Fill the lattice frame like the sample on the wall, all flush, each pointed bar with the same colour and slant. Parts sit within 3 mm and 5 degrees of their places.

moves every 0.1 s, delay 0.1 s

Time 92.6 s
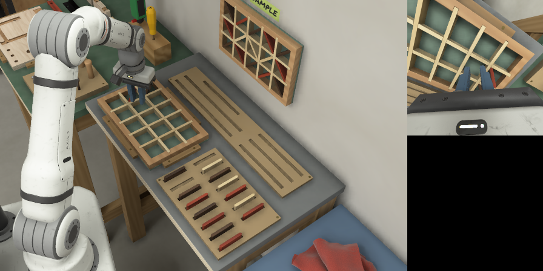C548 R456750504499600500408499540020e436635431

R525500448500513500500
R525499448499513500500
R526499447499513500500
R526500448499513500500
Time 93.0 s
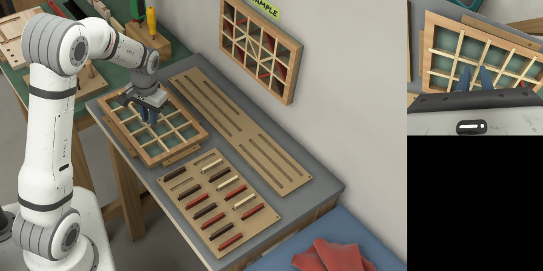C548 R466750482499600500417499556020e439629418

R525501448500513500500
R525502448499513499500
R524504451499513499500
R521506457499512500500
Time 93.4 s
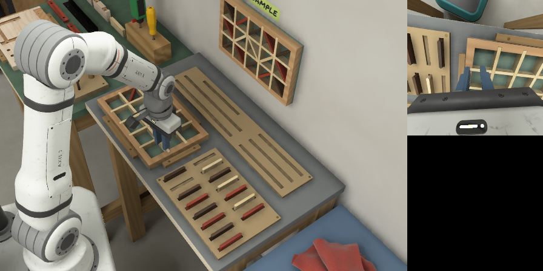C548 R477751461499600500429499571020e440626407

R517508466500512500500
R512509476500510500500
R506507487499507500500
R503504495
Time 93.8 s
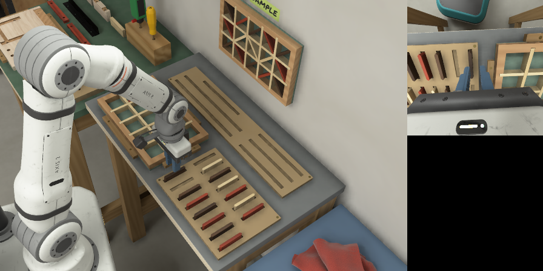C548 R483754449499600501440499580020e442626404

R501501499500501499500
hold
hold
hold
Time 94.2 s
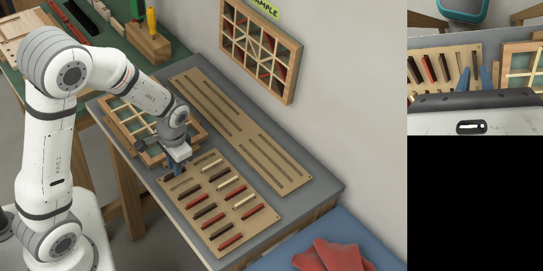C548 R484755447499600500443499582020e443626404

R500508500
R500515500
R500514500
R500508500
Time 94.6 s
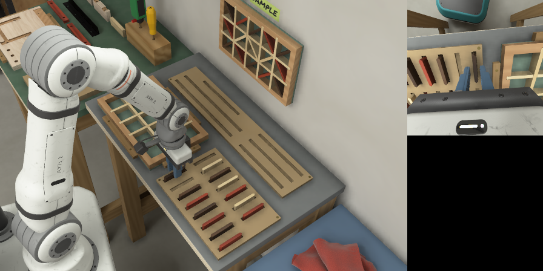C548 R484758448499600500443499582020e444627406

hold
hold
R500500500
R500500500500500500480
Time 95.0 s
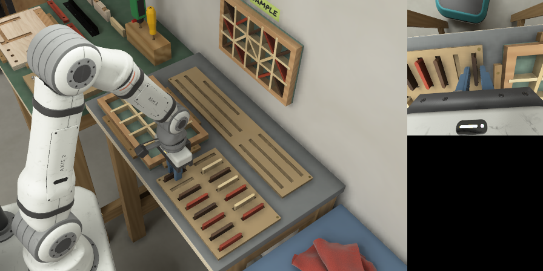C548 R484760448499600500443499582020e446627407

hold
hold
hold
hold
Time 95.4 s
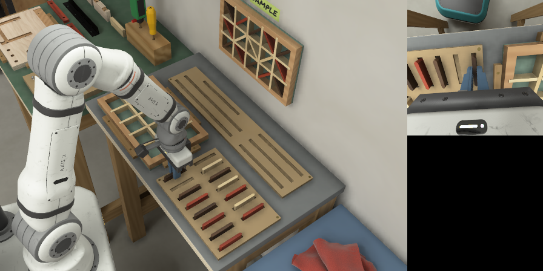C548 R484760448499600500443499582007e446627407

hold
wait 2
R500492500
R499484501
R496477505500503500500
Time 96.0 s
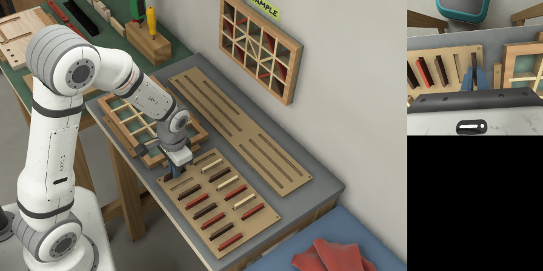C548 R484757448499600500443499582007e444626405

R491475511500507500500
R485480521500511500500
R479488530500512500500
R473496539500513500500
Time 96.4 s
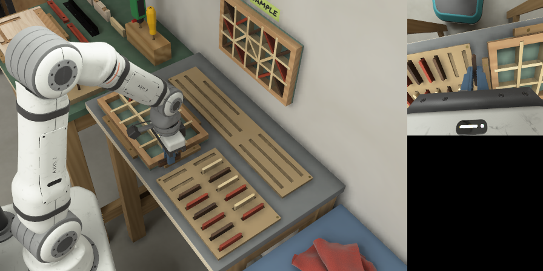C548 R478749455500600500454500589007e438625403

R469499544500513501500
R466500546500513501500
R466500547501513500500
R466500547501513500500
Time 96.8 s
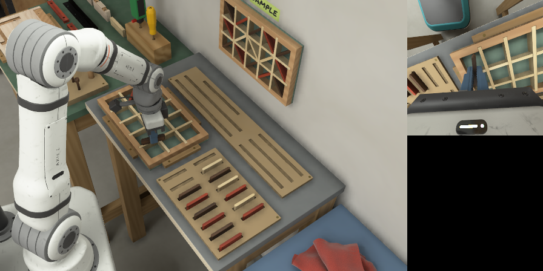C548 R465749474500600499472501596007e436627412

R466500547501513501500
R467501547500513501500
R467501547500513500500
R466502547501513500500
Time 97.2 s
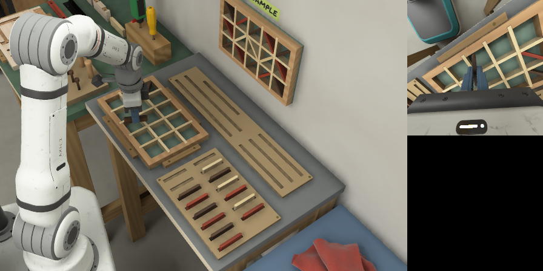C548 R450749493500600499491501600007e432631424

R467503546501513500500
R471505541501513501500
R475508535500512501500
R482509526501511500500
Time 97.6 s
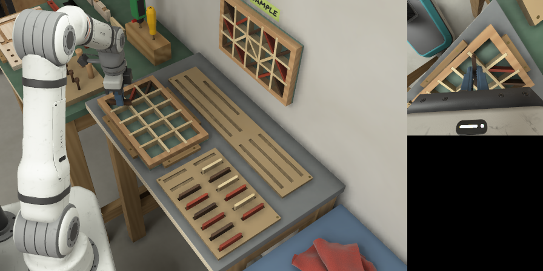C548 R438751510500600499509501600007e428637436

R488509517501509500500
R494505508501506500500
hold
hold
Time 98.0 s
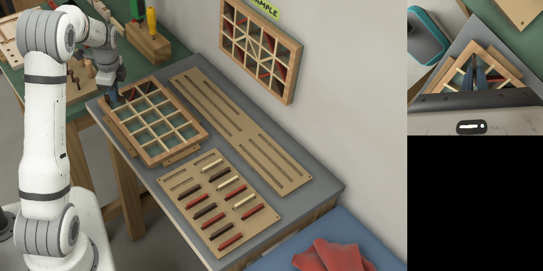C548 R434753515500600500518500598007e427640440

hold
hold
R500504500
R500509499499499500500
R500512499
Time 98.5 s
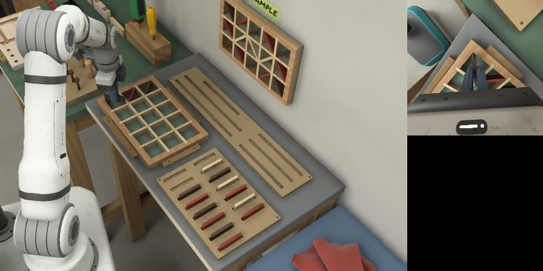C548 R434754515500600500518500598007e427641441

R501512500
R500511500
R500509500
hold
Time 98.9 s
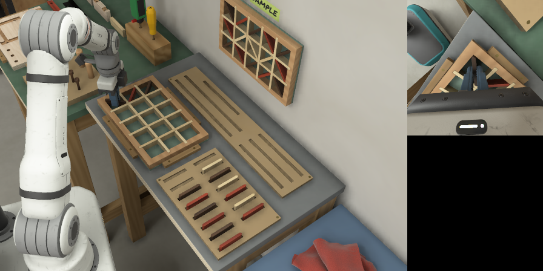C548 R434759515500600499517501599007e428642443

R500501499
hold
hold
R500501500500500500513
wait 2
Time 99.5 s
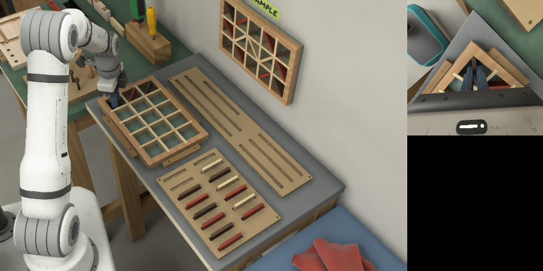C548 R434760515500600500517500599007e428642443

hold
hold
hold
R500495500
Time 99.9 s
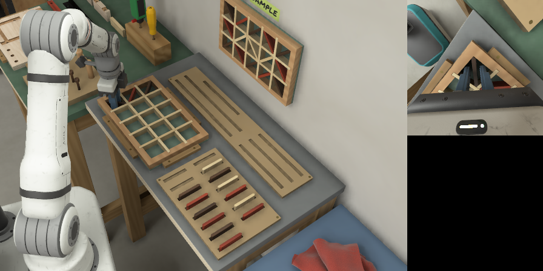C548 R434760515500600499517501599020e428643443

R500487500
R502480497500499500500
R506477492500496500500
R512481483500493500500
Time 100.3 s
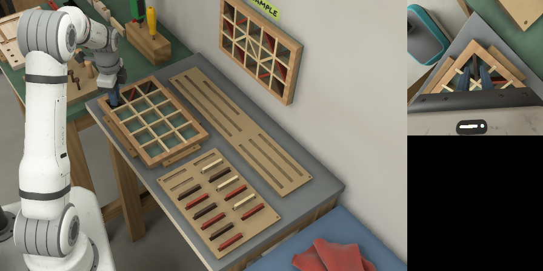C548 R435753513500600499515501599020e428639439

R519487474500491500500
R525493464500490500500
R531497457500489500500
R534499453500489500500
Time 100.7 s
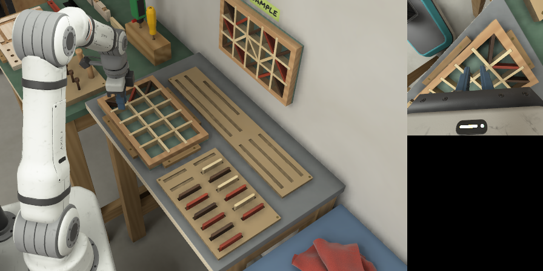C548 R445750500500600500501500600020e431633428

R534500452500490500500
R534500452499490500500
R534500452499490500500
R534500452500490500500
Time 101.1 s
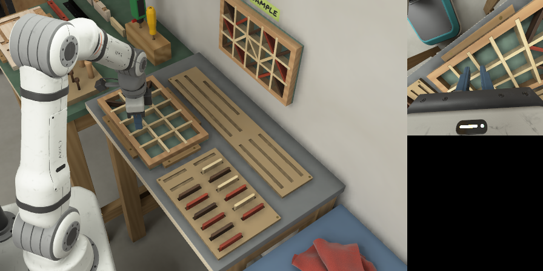C548 R458750482499600500488500599020e434629419

R534500452500490499500
R534499452499489499500
R535499452499489500500
R535500452499490500500
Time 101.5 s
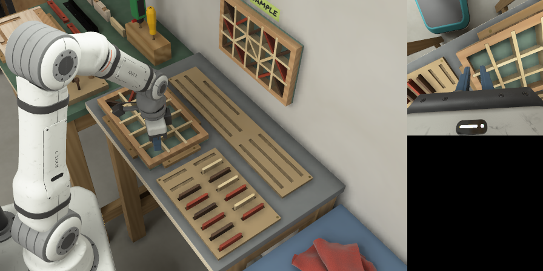C548 R474750460499600500471499596020e438625406

R535500452499490499500
R534501452499489499500
R535502452499489500500
R533505455500490500500
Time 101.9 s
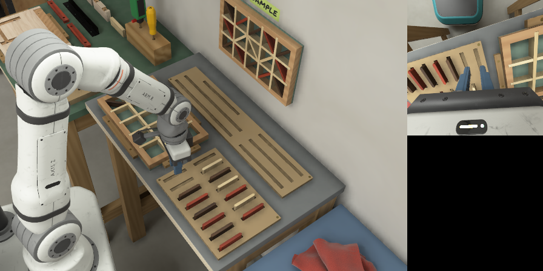C548 R489750440499600500457499590020e441624398

R529508460500490500500
R523510469499490499500
R517511479499491499500
R510509488499494500500
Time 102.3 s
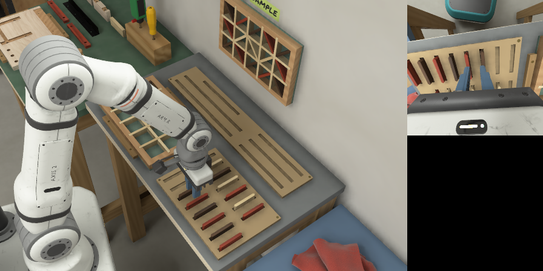C548 R499754427499600501445499583020e446625396

hold
R501501499
hold
hold
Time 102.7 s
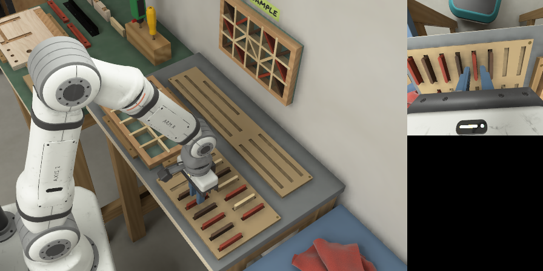C548 R500755426499600500443499582020e448626396

R500507500
R500514500
R500514500
R500508500
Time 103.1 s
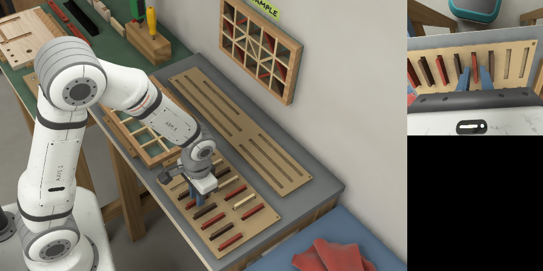C548 R500759426499600500443499582020e451627398

hold
hold
R500500500500500499480
hold
R500500500500500500500
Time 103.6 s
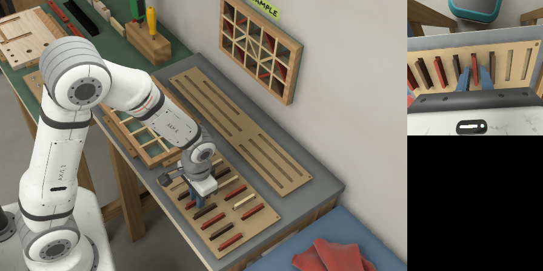C548 R500760425500600500443500582018e451627398

hold
hold
hold
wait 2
R500493500
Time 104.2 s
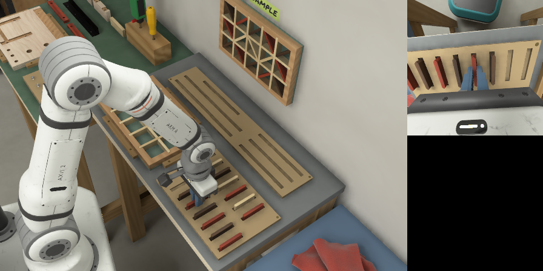C548 R500760426499600500443500582007e452627398

R500485501
R498476506500503500500
R496473513500506500500
R492479523500508500500
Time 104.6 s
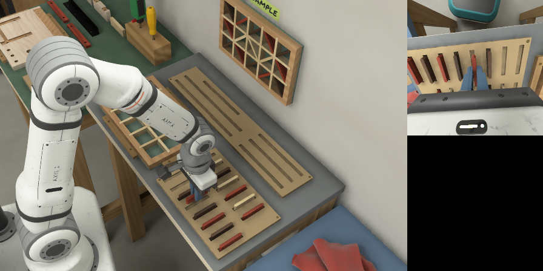C548 R499752428499600500446500584007e445625396

R489488532500510500500
R486495541500511500500
R484498548500510500500
R483500550501510500500
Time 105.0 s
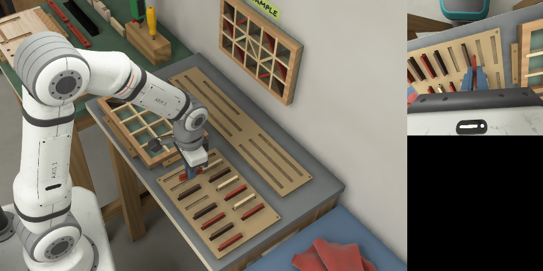C548 R494748441500600499458501591007e443625398

R483500551501510500500
R483500551501511500500
R483500551501510500500
R483501550501510501500
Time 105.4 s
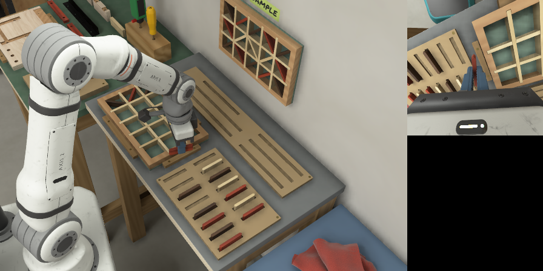C548 R486748465500600499473501596007e443628410

R483501550500510501500
R483500551500511500500
R483500551501511500500
R483500550501510500500
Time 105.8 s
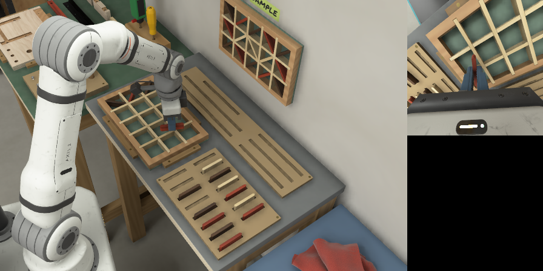C548 R478748486500600499488501599007e444632422

R483500550501510500500
R483502551500510500500
R483503550501510500500
R485506545501510500500
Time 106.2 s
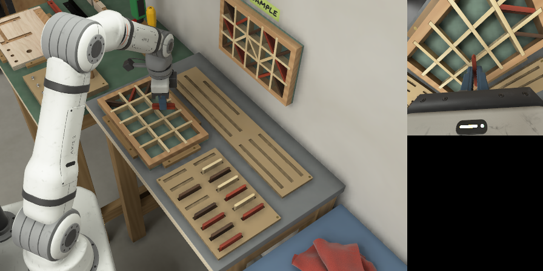C548 R471749507500600499503501600007e443639435

R487508538501510500500
R491510527500509500500
R494510518500508500500
R497506508
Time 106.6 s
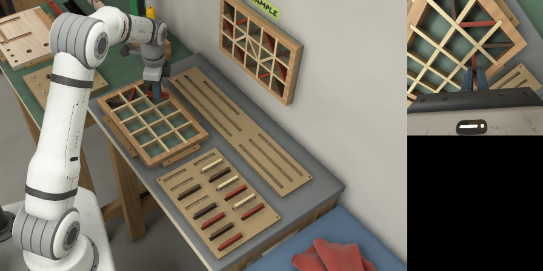C548 R467752518500600499515501599007e442645443

R499502502
hold
hold
R500504500
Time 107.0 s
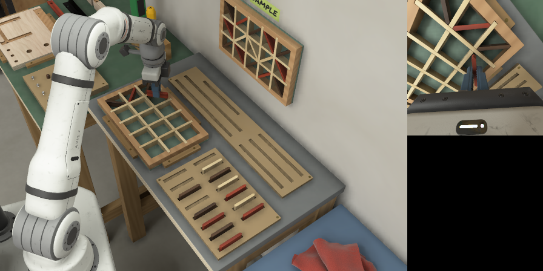C548 R466753520500600499517501599007e442646445

R499508500500501501500
R499511500
R500511500
R500511500
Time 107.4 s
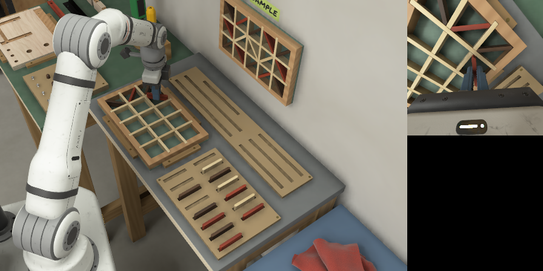C548 R466757520499600499518501598007e443648446

R500509500
R500505499
hold
hold
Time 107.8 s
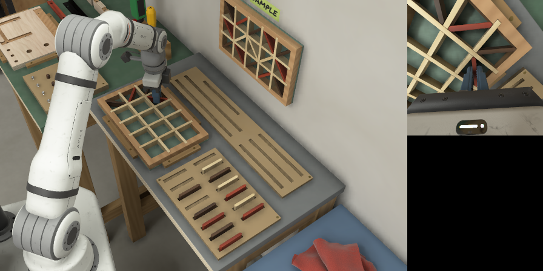C548 R466760520499600499518501598007e443649447

hold
R500501500500500500513
hold
hold
hold
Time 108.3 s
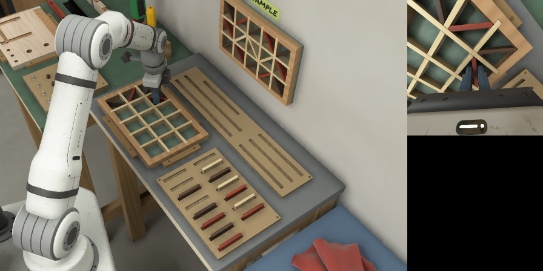C548 R466760520499600499518501598020e443649447

R500498500
R500491500
R500483500500499500500
R503479495500496500500
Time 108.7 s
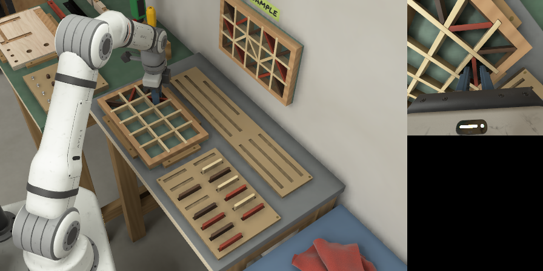C548 R466758520499600499518501598020e443647446

R507481489500493500500
R514487479500490500500
R519492471500488500500
R524496462500487500500
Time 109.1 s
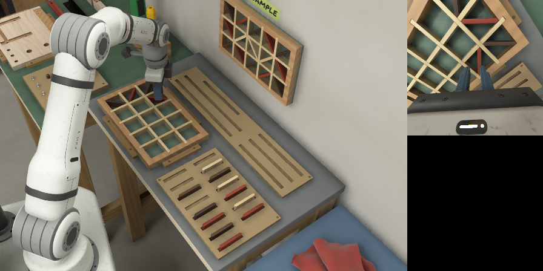C548 R470751514499600500507500600020e444642439

R527499457500487500500
R529500455500487500500
R529500455500487500500
R529499455499487500500
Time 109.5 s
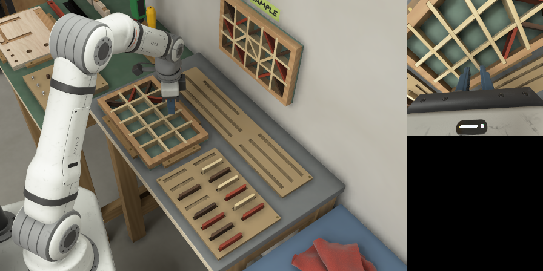C548 R480751499499600500490500600020e447638431

R529500455499487499500
R529500455500487499500
R529500455500487500500
R529501455499487500500
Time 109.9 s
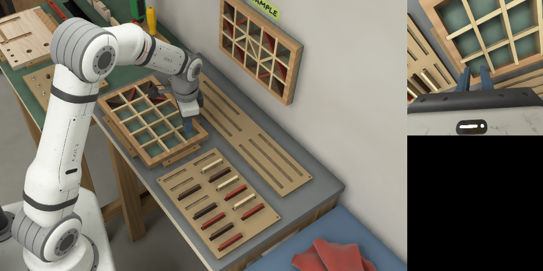C548 R494751478499600501469499595020e451633419

R528503456499487500500
R525505460500487500500
R522507466500487500500
R516508475499489499500
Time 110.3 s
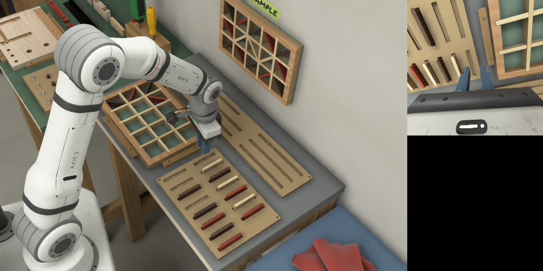C548 R506752460499600501452499588020e456632412

R510508484499491499500
R505505492
R502502498500498500500
R500500500
